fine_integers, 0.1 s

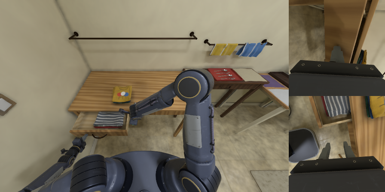R 392 81 951, 31 16 -94, 95 -14 29, 40. L 338 504 748, 89 -1 -46, 46 0 89, 0. Base. Head 0 49. Camera 49 2 1597, 66 0 -75, 0 -100 0
39169,8074,95136,22475,19960,5310,4033,33766,50371,74774,15555,15487,9329,0,0,0,0,2,8512

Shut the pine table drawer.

39170,8075,95121,22482,19963,5299,4033,36616,50357,74770,15556,15447,9333,0,-21,18,0,-19,8506
